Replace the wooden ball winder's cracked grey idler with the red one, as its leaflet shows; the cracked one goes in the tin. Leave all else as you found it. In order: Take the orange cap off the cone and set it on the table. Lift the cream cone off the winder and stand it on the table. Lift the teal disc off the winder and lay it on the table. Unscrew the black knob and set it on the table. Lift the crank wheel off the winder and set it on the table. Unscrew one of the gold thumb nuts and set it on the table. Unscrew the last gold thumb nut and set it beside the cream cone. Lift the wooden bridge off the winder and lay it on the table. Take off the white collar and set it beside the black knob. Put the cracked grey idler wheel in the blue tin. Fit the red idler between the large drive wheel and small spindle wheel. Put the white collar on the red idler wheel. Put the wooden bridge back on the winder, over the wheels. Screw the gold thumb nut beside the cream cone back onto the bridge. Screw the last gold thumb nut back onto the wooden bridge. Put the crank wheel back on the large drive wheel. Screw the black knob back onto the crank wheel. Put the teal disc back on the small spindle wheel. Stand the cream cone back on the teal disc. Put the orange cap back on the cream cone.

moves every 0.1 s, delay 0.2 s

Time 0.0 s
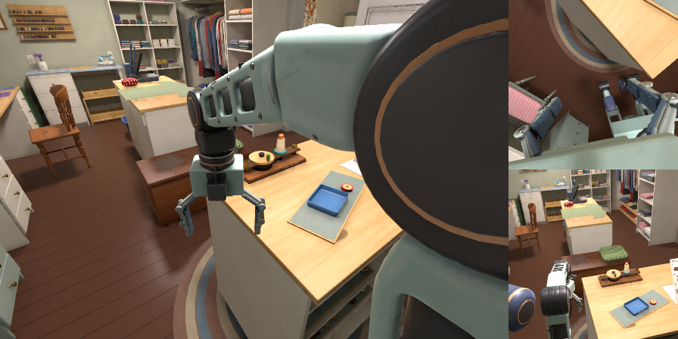C531 R481597348500600501600500505138e524507274

hold
R500498500
R500493500e500493500
R500486500e500485500
R500480500e500480500
R500475500e500479499
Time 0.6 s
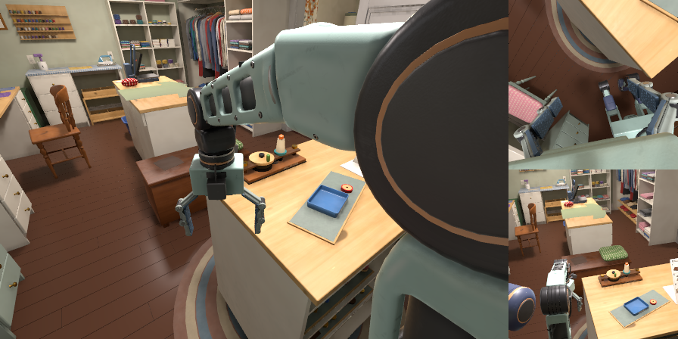C531 R481597348500600501600500505138e524508274

R500475500e500479499
R500477500e500479500
R500480500e500480501
R500480500e500480500
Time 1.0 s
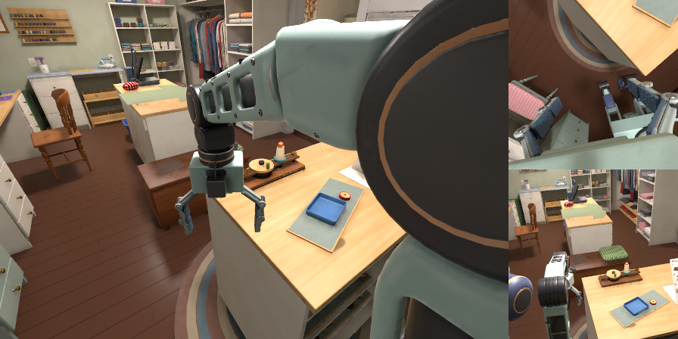C531 R481596348500600501600500506138e524508274

R500482500e500481500
R500482500e500481500
R500481500e500481500
R500481500e500481500
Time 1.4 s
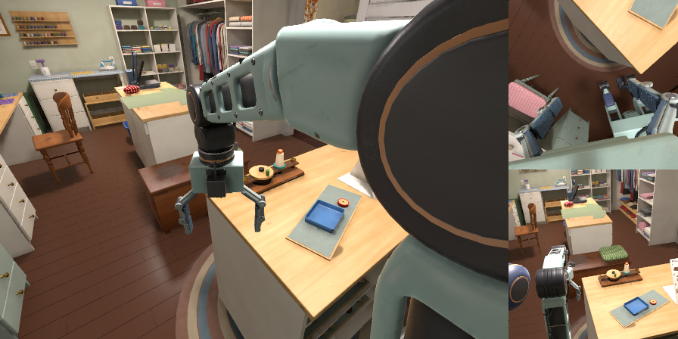C531 R481596348500600501600500505138e524507274

R500481500e500480500
R500483500e500480501
R500486500e499480502
R500493500e499488501
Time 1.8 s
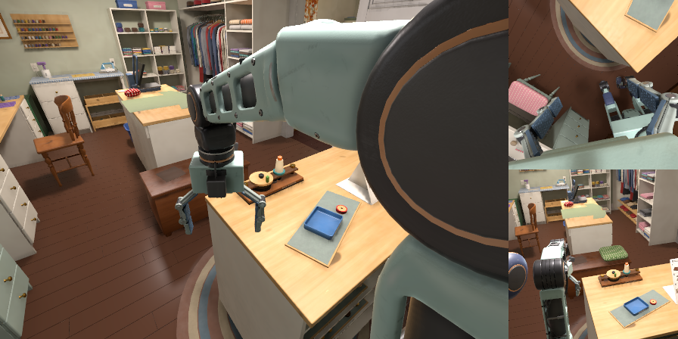C531 R481596348500600501600500505138e524508274

hold
hold
hold
hold
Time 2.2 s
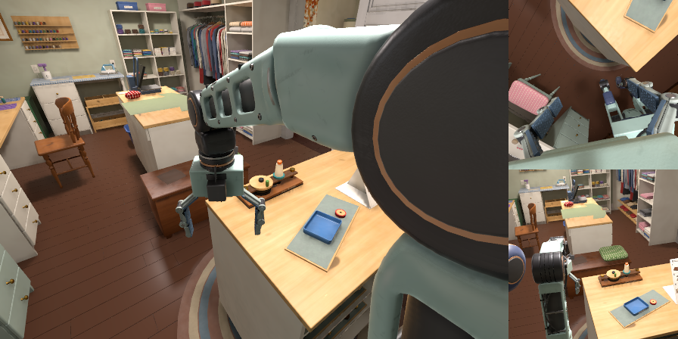C531 R481598348500600501600500505138e524507274

hold
B500501497
B499502490
B497503481
B496504472
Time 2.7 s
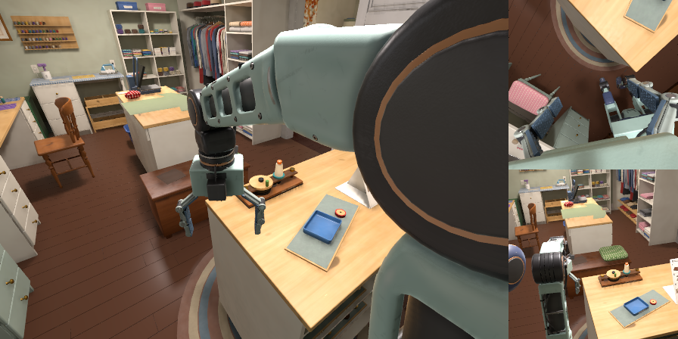C531 R481597348500600501600500505138e524507274

B495506463
B495508455
B494510447
B493511441
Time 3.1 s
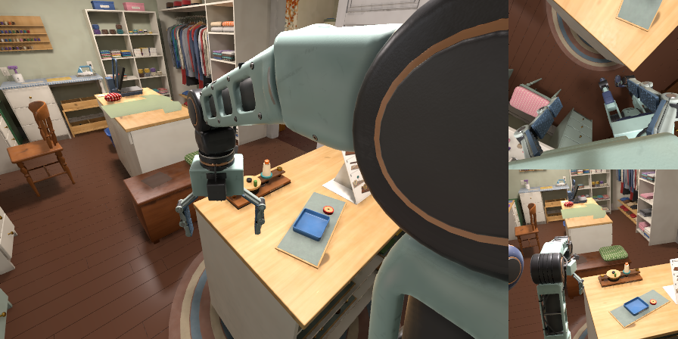C531 R481597348500600501600500505138e524507274

B492511437
B491512431
B491513426
B491514422
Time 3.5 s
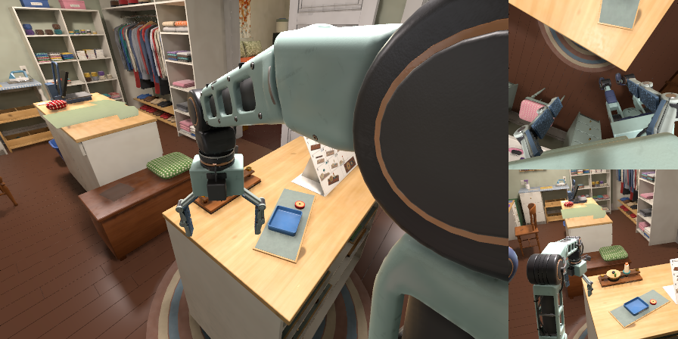C531 R481597348500600501600500505138e524507274

B491514421
B490514421
B490514421
B491514420
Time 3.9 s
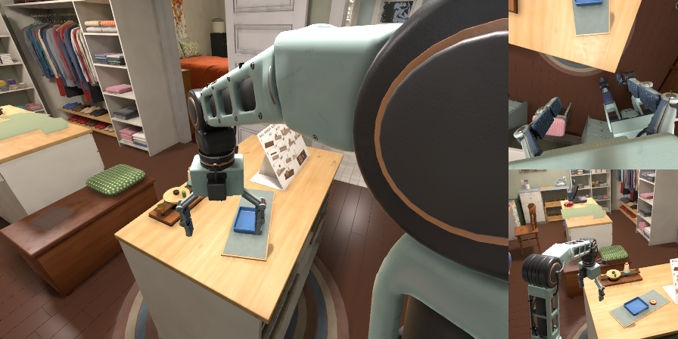C531 R481597348500600501600500505138e524507274

B491513422
B491513427
B492512432
B492512434
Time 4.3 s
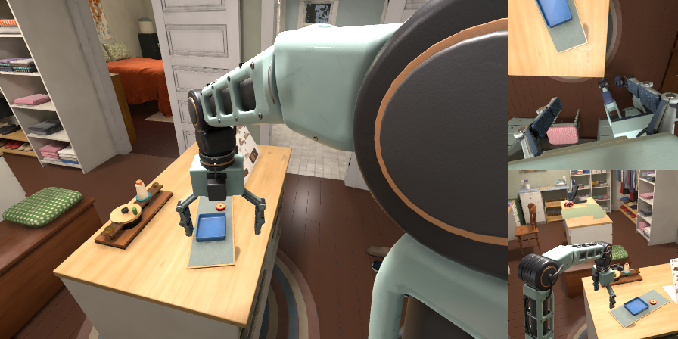C531 R481597348500600501600500505138e524507274

B493510441
B494509448
B495508456
B495507463
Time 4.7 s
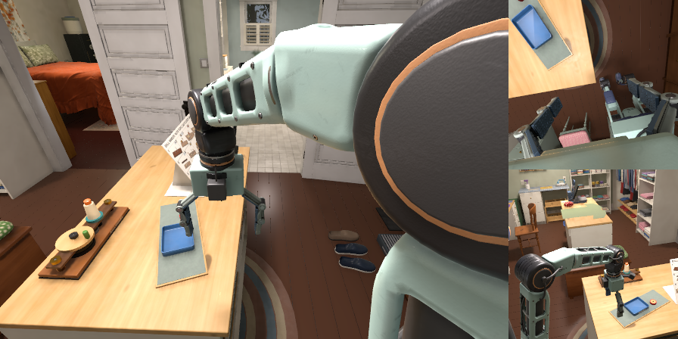C531 R481597348500600501600500505138e524507274

B496505470
B497503479
B499501489
hold
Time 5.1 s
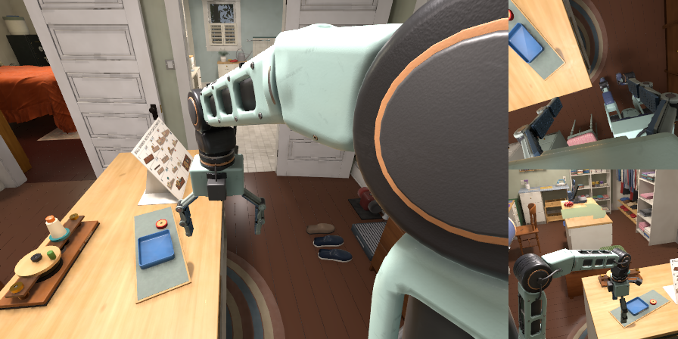C531 R481597348500600501600500505138e524507274

hold
hold
hold
B500501502
B500505509
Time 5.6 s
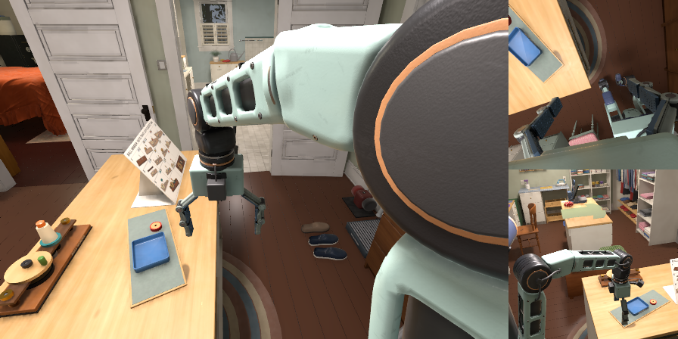C531 R481597348500600501600500505138e524507274

B499510519
B498516530
B498521540
B497526549
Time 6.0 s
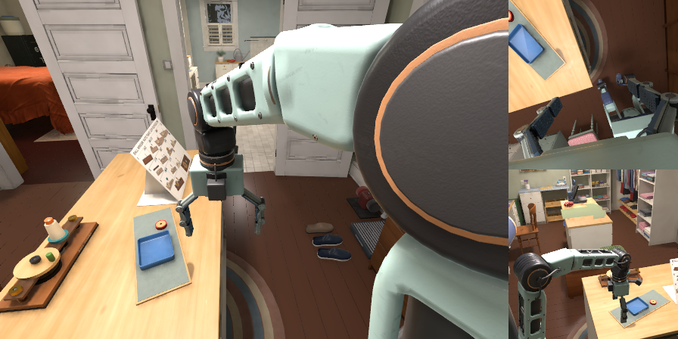C531 R481597348500600501600500505138e524507274

B497529555
B496532560
B496534564
B495535567
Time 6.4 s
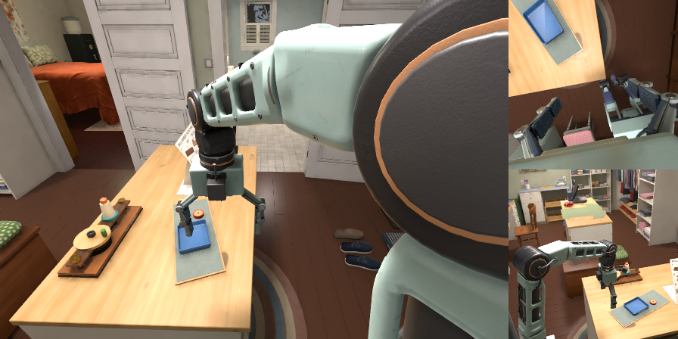C531 R481597348500600501600500505138e522507274

B495535568
B496534566
B496532562
B496529556
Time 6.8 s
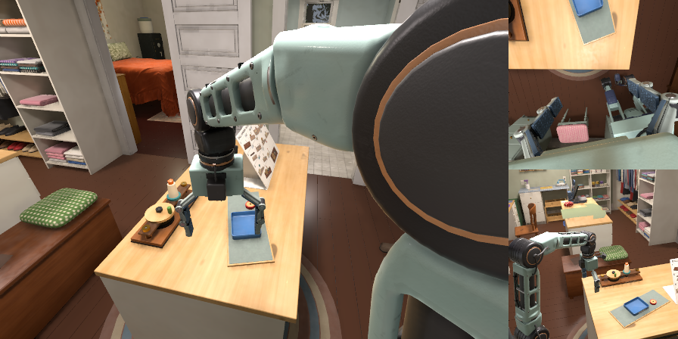C531 R481597348500600501600500505138e524507274

B497526549
B498522543
B498517534
B499512523
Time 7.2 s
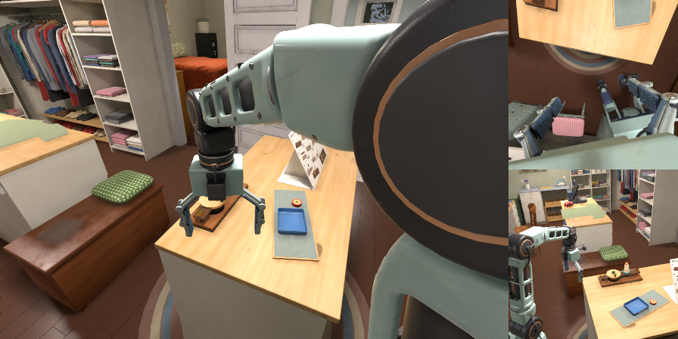C531 R481597348500600501600500505138e524507274

B500507512
B501503505
B504504505
B510509511
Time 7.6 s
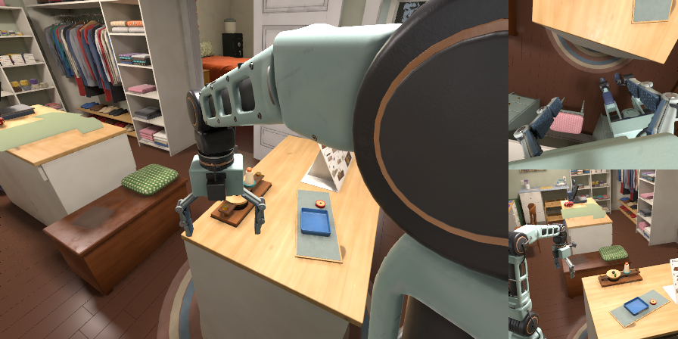C531 R482597348500600501600500505138e524507274

B515514517
B520519523
B524524528
B528528534
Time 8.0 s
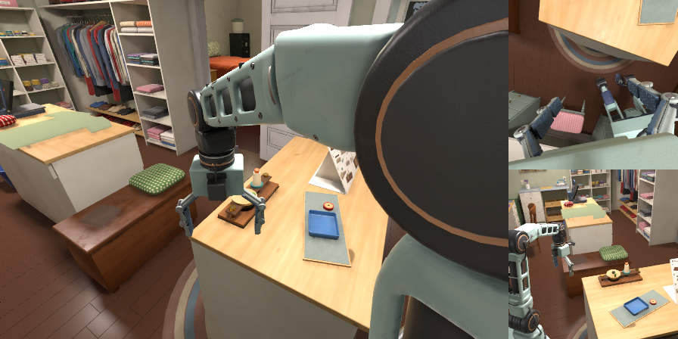C531 R481597348500600501600500505138e524507274

B531531538
B533533540
B535536542
B537538544
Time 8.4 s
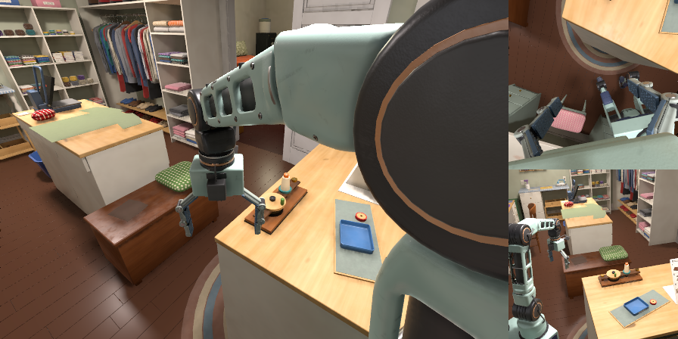C531 R481597348500600501600500505138e524507274

B537538545
B537538545
B536537545
B535536543
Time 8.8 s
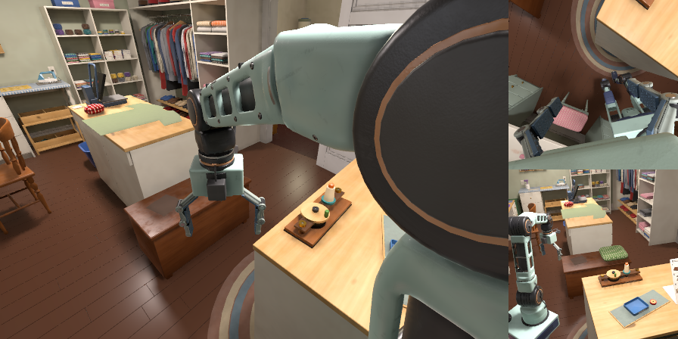C531 R481597348500600501600500505138e524507274

B534533540
B531531537
B528528534
B524524530
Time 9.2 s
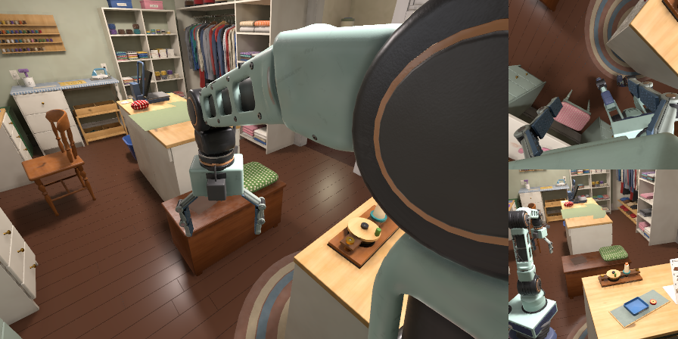C531 R481597348500600501600500505138e524507274

B521520525
B516516519
B511511513
B506506507
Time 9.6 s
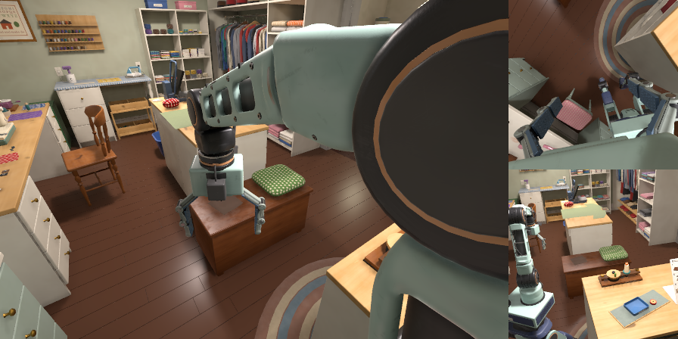C531 R481597348500600501600500505138e524507274

B504502502
B508504497
B516510493
B526516490
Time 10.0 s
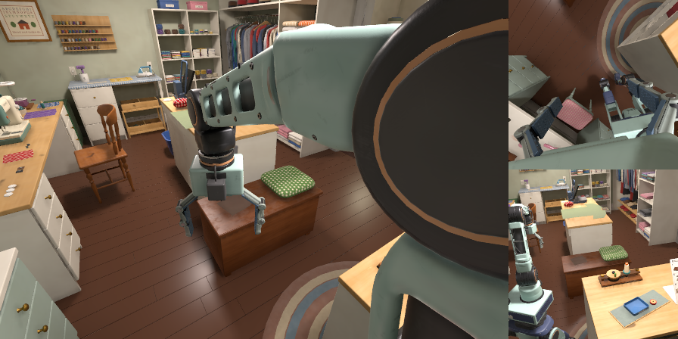C531 R481597348500600501600500505138e524507275

B535521487
B543526484
B548529481
B552531480
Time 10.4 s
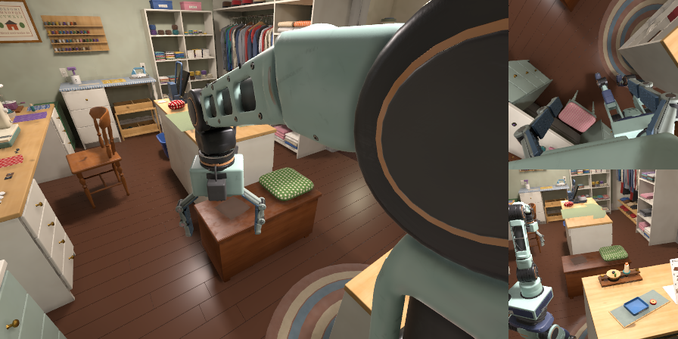C531 R481597348500600501600500505138e524507274

B555532479
B556533479
B557534478
B554532479
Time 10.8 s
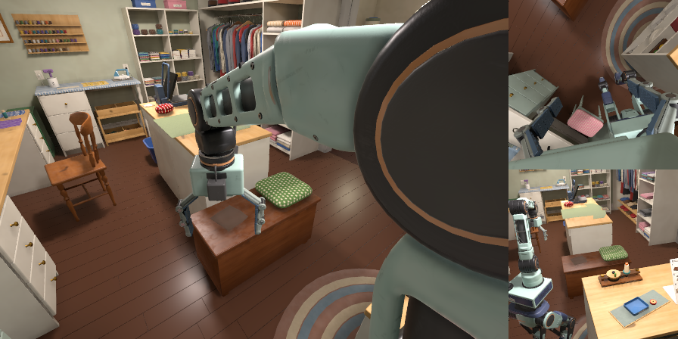C531 R481597348500600501600500505138e524507274

B550529481
B545527483
B539523485
B531519487
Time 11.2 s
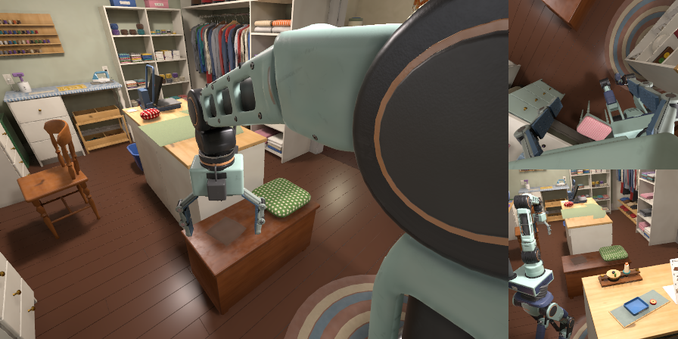C531 R481597348500600501600500505138e524507274

B523514491
B514508495
hold
hold
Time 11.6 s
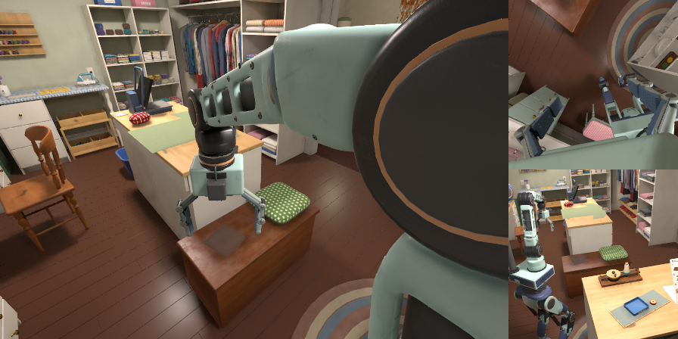C531 R482597348500600500600500505138e524507274

hold
hold
hold
hold
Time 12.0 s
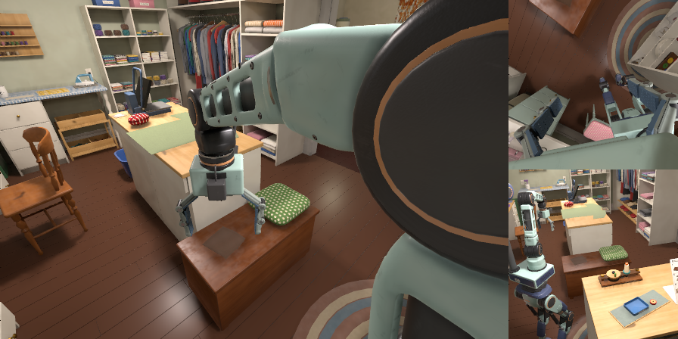C531 R481597348500600501600500505138e524507274

hold
B501501498
B504503493
B508506486
B512508478
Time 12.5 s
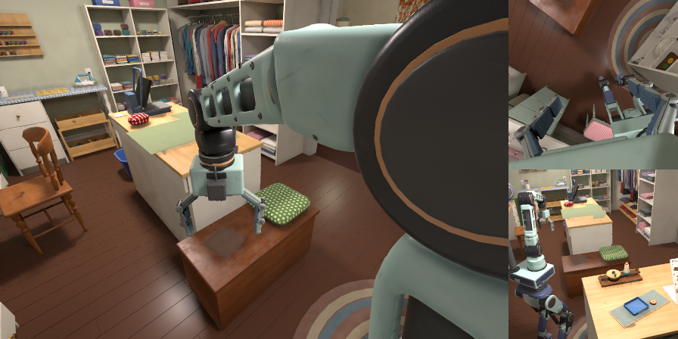C531 R481597348500600501600500505138e524507274

B516511471
B520514464
B523517458
B526519451
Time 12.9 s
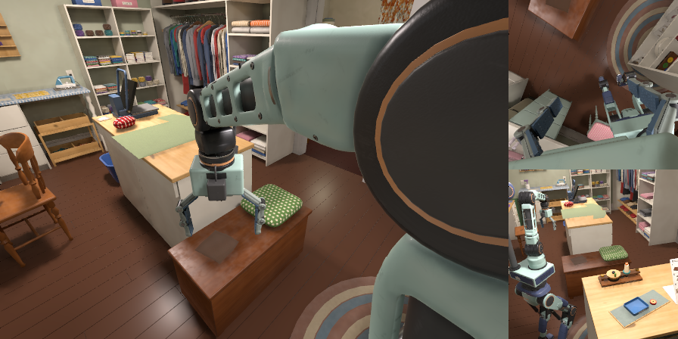C531 R481597348500600501600500505138e523507275

B530520446
B533522441
B535524436
B537525432
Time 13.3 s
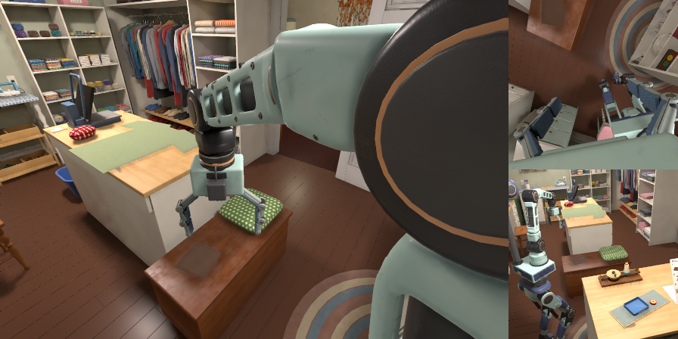C531 R481597348500600501600500505138e524507274

B540526429
B543528424
B544529422
B546530419
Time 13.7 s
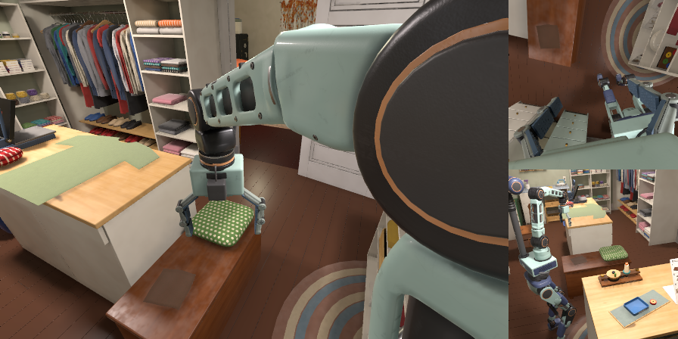C531 R481597348500600501600500505138e524507274

B546529418
B546529417
B546530418
B546530418
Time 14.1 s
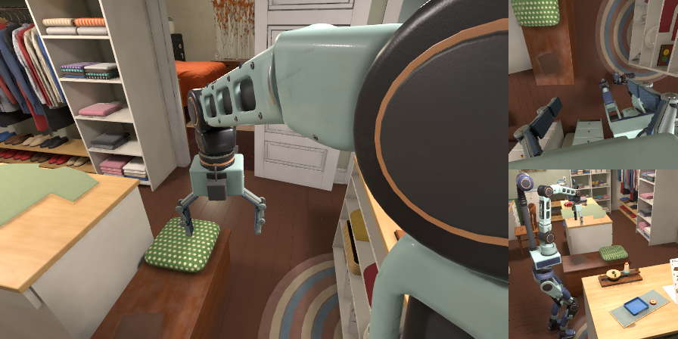C531 R482597348500600501600500505138e524507274

B545529420
B544529420
B542528424
B541527426
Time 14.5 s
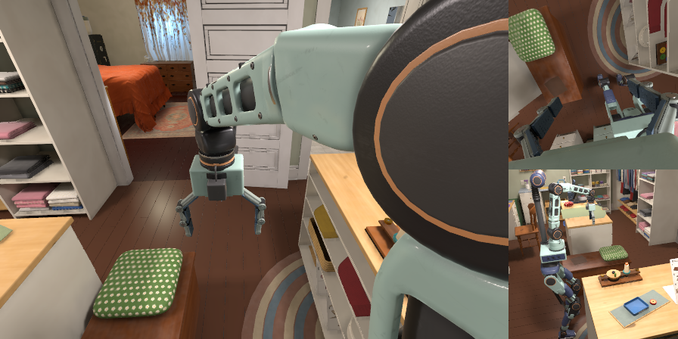C531 R481597348500600501600500505138e524507274

B540526429
B537525434
B533523440
B530521445
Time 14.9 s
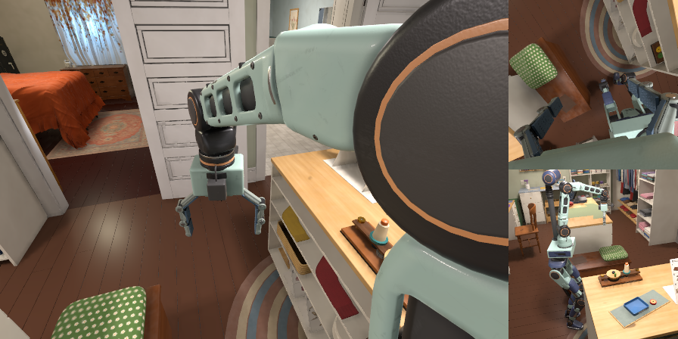C531 R482597348500600501600500505138e524507274

B528519450
B525517455
B521515461
B516512469
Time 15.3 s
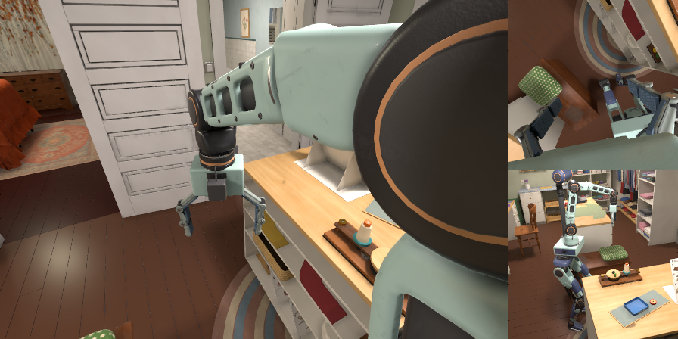C531 R481597348500600501600500505138e524507274

B513509476
B509507483
B505504490
B502502495
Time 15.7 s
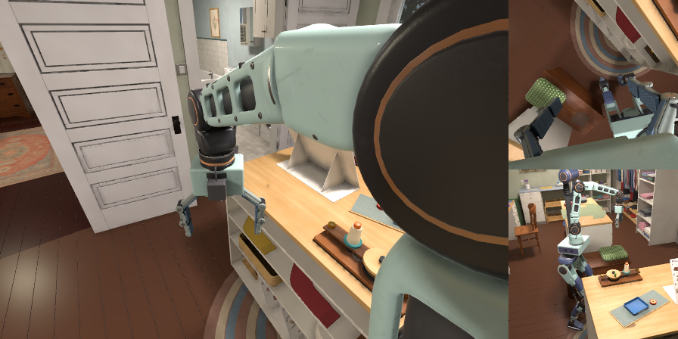C531 R481597348500600501600500505138e524507274

B503503492
B507507482
B512512470
B517517459
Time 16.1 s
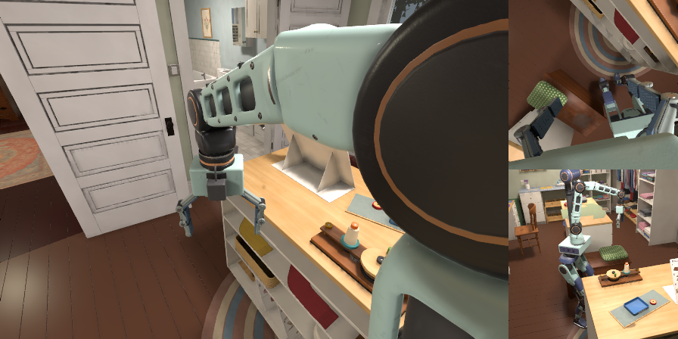C531 R481597348500600501600500505138e524507274

B521520450
B524522442
B527525434
B529527429
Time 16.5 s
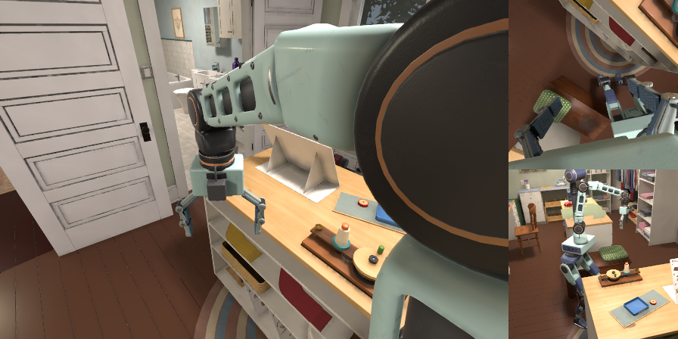C531 R481597348500600501600500505138e524507274

B530528426
B532529422
B532529423
B531528424
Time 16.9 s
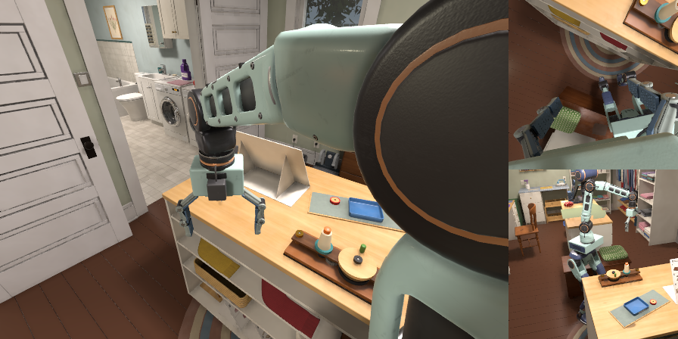C531 R481597348500600501600500505138e524507274

B529527429
B527525433
B524523440
B521520448
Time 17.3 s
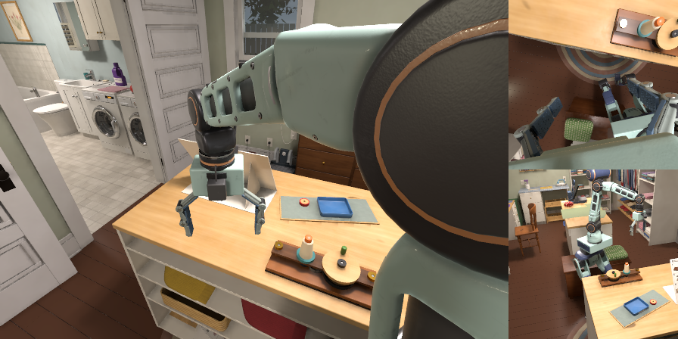C531 R481597348500600501600500505138e524507274

B517516457
B513512467
B508509478
B504505489
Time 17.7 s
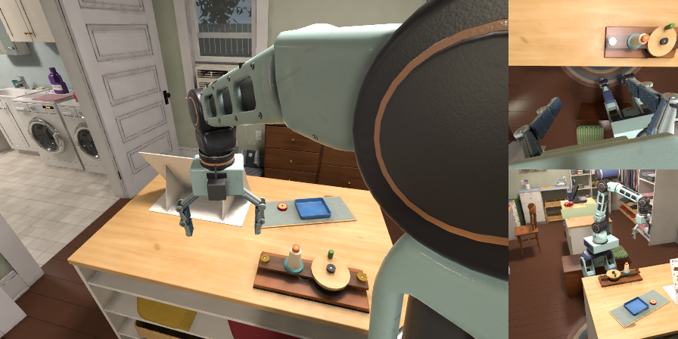C531 R482597348500600500600500505138e524507274

hold
hold
hold
hold
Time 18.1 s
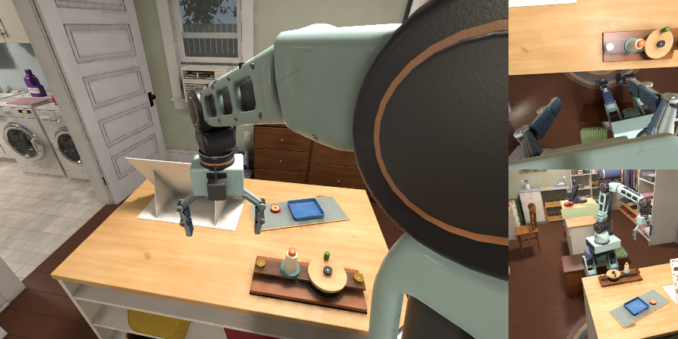C531 R481597348500600501600500505138e524507274

hold
R507501503500509500460
R516503507500519500460
R527506512500532500460
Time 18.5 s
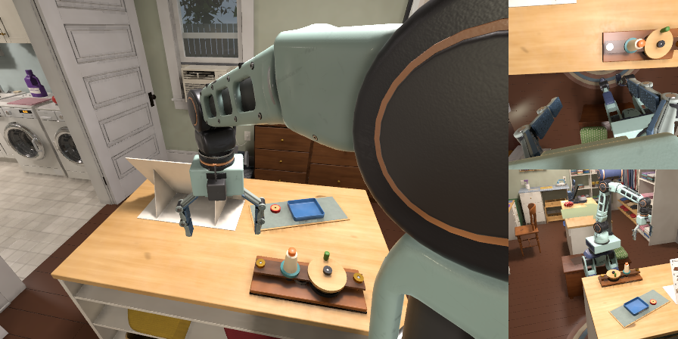C531 R482597348500600501600500504138e524507274

R536507515500543500460
R541508517500548500460
R542509517500550500460
R543510518500551500460
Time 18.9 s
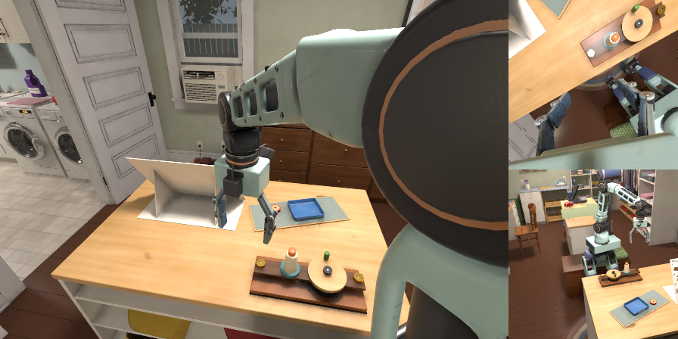C531 R497600355500600501582500443090e526507275

R543512518500550500464
R542515518500550499500
R537518516500546499500
R527520511500533499500
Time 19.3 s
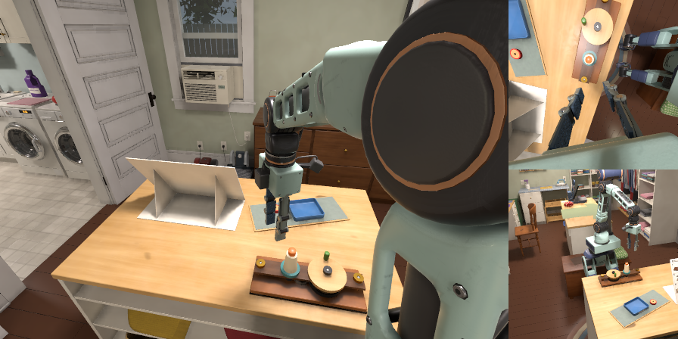C531 R516606363500600500518500402040e527508281

R516519506500519499500
R507515503501509500500
R502509501
R500506500
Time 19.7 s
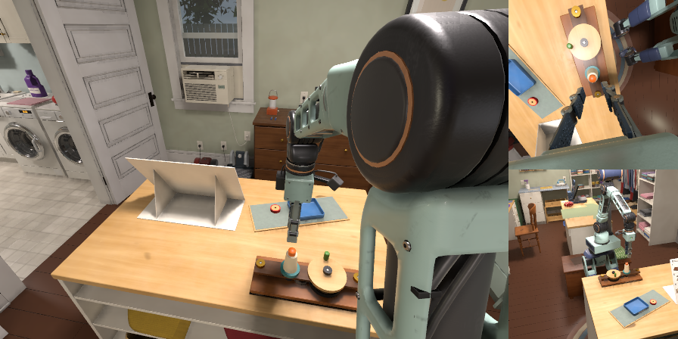C531 R524613367500600499484499401040e526510286

R499504499
hold
R500500500
hold
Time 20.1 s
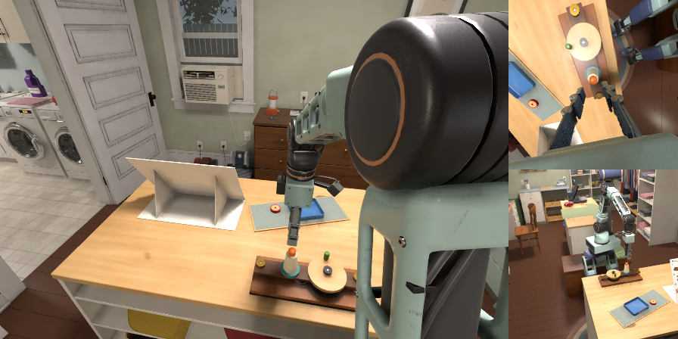C531 R524616367500600500483500401040e526510287

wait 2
R501508500
R503517499
R503524499
R503527499
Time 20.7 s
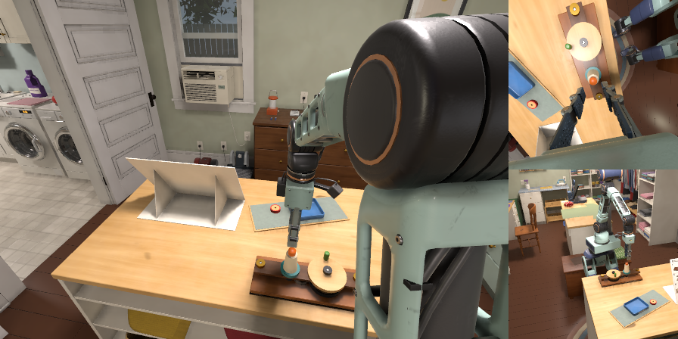C531 R525618367500600500484500401040e526510287

R502524499
R501516499
R500509500
R500505501
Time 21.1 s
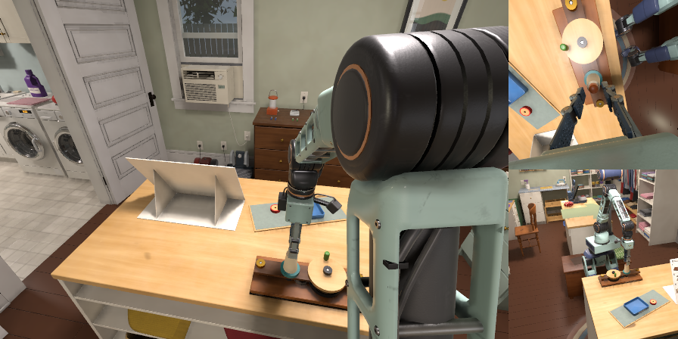C531 R526630366500600500484500401040e525512293

R500504500
hold
hold
R500500500500500499472
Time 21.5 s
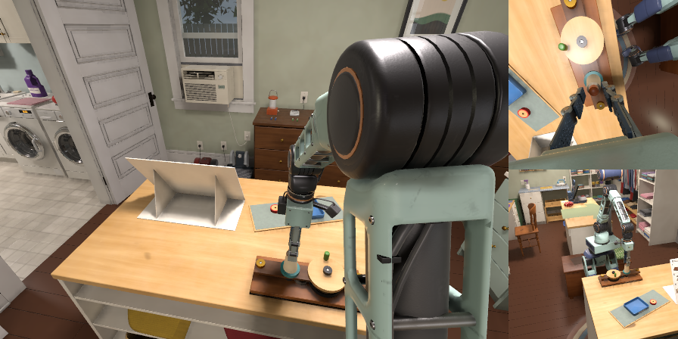C531 R526631366500600500484500401040e525512294

hold
R500500500500500500500
hold
hold
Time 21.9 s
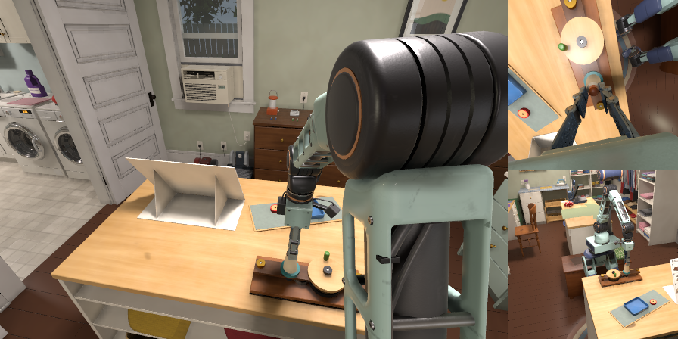C531 R526631366500600500484500401022e525512294

hold
hold
hold
R500498500
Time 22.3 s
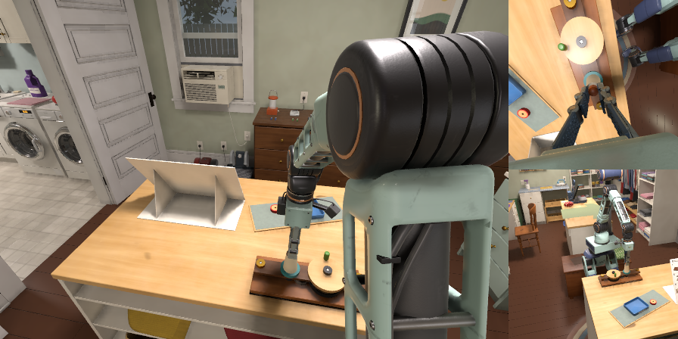C531 R526631366500600500484500401021e525512294

R500496500
R500493500
R500493500
R500493501
R500492501
